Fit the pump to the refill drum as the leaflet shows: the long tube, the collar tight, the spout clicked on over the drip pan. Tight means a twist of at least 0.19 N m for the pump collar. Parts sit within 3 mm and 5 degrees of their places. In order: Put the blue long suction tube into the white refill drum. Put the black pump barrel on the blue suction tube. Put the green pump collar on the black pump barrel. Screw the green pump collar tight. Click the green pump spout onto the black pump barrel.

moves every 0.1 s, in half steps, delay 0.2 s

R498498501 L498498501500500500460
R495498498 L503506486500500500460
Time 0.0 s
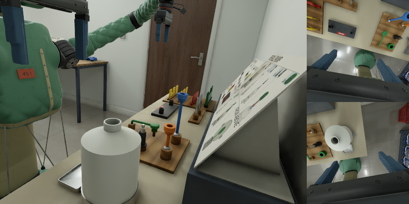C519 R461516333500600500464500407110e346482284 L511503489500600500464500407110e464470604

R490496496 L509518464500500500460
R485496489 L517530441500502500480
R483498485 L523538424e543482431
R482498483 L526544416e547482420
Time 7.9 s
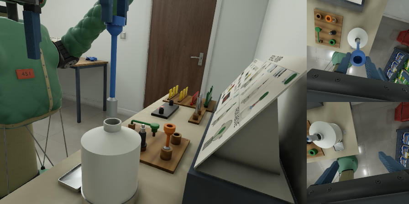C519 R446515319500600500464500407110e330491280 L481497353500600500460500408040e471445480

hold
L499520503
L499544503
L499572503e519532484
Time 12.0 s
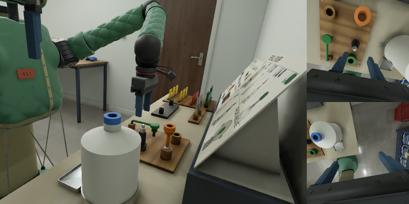C519 R446515319500600500464500407110e330491279 L498565404500600500460500408054e493465522

Le504508490
hold
hold
hold
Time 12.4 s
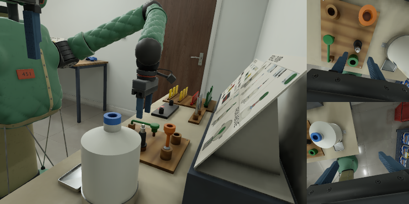C519 R446515319500600500464500407110e330491279 L498567405500600500460500408054e494466524

L502496504
hold
hold
hold
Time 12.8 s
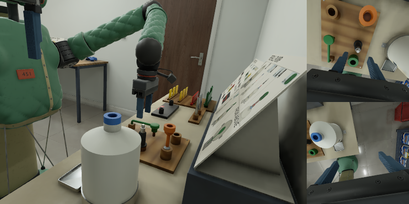C519 R446515319500600500464500407110e330491280 L499567405500600500460500408054e494466524

L499526503498500501492
L501556502e519534477
L501580502e523542471
L501588502e524548464
L499572503e520542470
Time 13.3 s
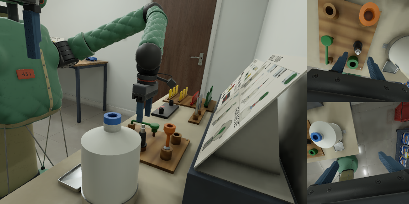C519 R446515319500600500464500407110e330491280 L499572405500600500460499408046e495469523

L497550503
L496520502
hold
L499496503
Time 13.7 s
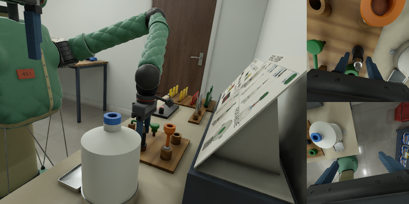C519 R446516319500600500464500407110e330491279 L499588405500600500460500408046e499475519

L499498503500500500460
L499498503500500500460
L499498503500500500460
hold
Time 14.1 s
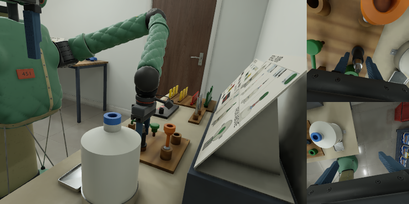C519 R446515319500600500464500407110e330491279 L499589405500600500460500408046e499476519

L499496503
hold
L499496503500500500471
hold
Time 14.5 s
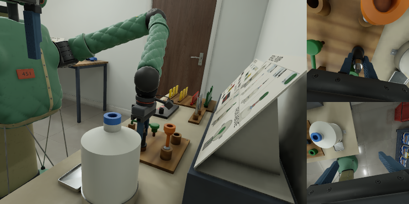C519 R446515319500600500464500407110e330491279 L499589405500600500460500408027e499476519

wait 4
L499474503
L499446503
L498418501e486472508
L497400497e481464506
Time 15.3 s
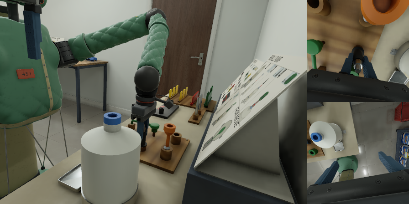C519 R446515319500600500464500407110e330491279 L499588405500600500460500408027e499475519

L496388491e482464503
L494388485e483468494
L489394474e481468480
L484402461e481472464
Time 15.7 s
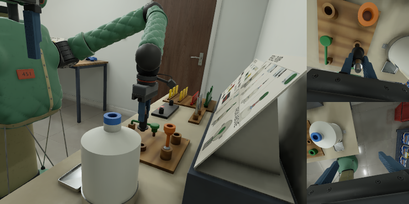C519 R446515319500600500464500407110e330491279 L499568404500600500460500408027e494467523

L480408446e483476449
L475416434e484480433
L472432425e485486420
L469442413e483490410
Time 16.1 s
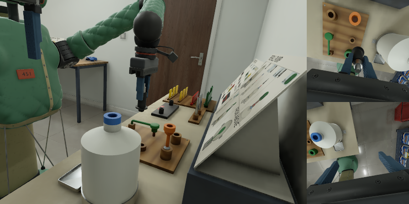C519 R446515319500600500464500407110e330491279 L496547395500600500460500408027e489458518

L467456408e483498399
L465468404e481504395
L463478403e482512393
L463486405e480516392
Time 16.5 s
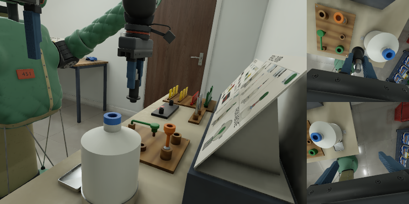C519 R446515319500600500464500407110e330491280 L490535377499600500460500408027e485454502

L469494418e483520405
L478498440e487522425
L488498470
hold
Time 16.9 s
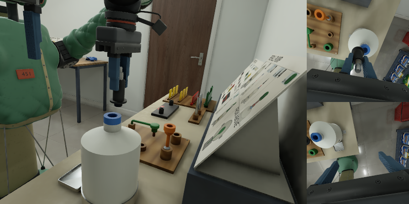C519 R446516319500600500464500407110e330491280 L483532357499600501460500408027e480455482

hold
hold
hold
L498498501
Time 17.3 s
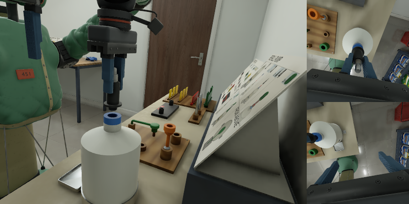C519 R446515319500600500464500407110e331491280 L481532353500600500460500408027e479456479

L498498501
L498498501
hold
hold
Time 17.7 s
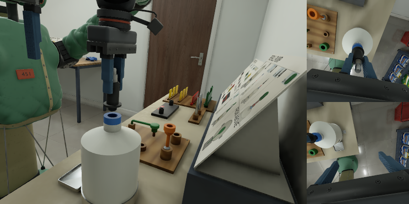C519 R446515319500600500464500407110e330491280 L481532352500600500460500408027e479456478

hold
L498508505
L499518507
L500522506
L502520504
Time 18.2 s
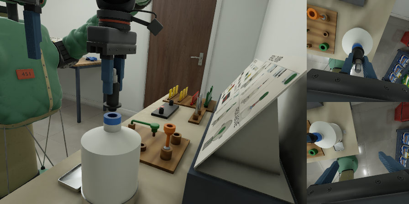C519 R446515319500600500464500407110e330491280 L481533352500600500460500408027e479456478

L499518503
L499514503
L499508503
hold
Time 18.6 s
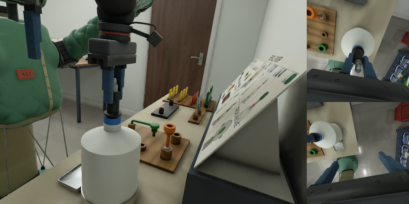C519 R446515319500600500464500407110e330491280 L482538353499600500460500408027e481459478

hold
hold
L499504503500500500519
hold
hold
